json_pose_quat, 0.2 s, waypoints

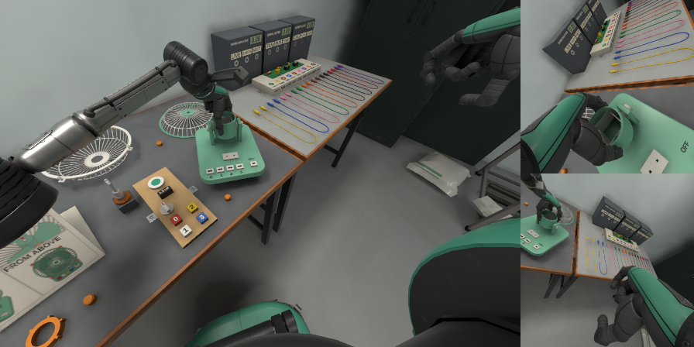R 343 -420 326, 0 0 -100, 100 1 0, 32, tips 15 15 109, 15 80 109, 6 44 74, -10 40 66, -21 39 60. L 634 -81 128, -6 -4 -100, -91 41 4, 61, tips 16 -8 125, 24 -85 126, 7 -84 125, -10 -43 56, -22 -42 51. Base. Camera 146 -26 468, 61 -23 -76, -30 -95 5
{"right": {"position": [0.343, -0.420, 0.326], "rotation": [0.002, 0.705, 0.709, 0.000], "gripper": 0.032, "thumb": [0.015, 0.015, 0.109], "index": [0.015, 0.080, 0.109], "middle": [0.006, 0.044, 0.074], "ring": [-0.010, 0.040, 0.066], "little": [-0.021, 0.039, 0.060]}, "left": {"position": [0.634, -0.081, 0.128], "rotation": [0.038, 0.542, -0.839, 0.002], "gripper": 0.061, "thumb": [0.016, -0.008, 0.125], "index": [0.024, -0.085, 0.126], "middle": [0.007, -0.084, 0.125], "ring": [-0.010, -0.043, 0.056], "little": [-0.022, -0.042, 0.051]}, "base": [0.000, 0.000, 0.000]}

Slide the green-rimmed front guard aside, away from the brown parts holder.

{"right": {"position": [0.341, -0.420, 0.327], "rotation": [0.002, 0.705, 0.709, 0.001], "thumb": [0.016, 0.014, 0.109], "index": [0.015, 0.081, 0.109], "middle": [0.006, 0.043, 0.074]}, "left": {"position": [0.635, -0.083, 0.116], "rotation": [0.044, 0.542, -0.839, 0.001], "gripper": 0.046, "thumb": [0.022, -0.069, 0.100], "index": [0.021, -0.051, 0.119], "middle": [0.006, -0.052, 0.115], "ring": [-0.010, -0.042, 0.056]}}
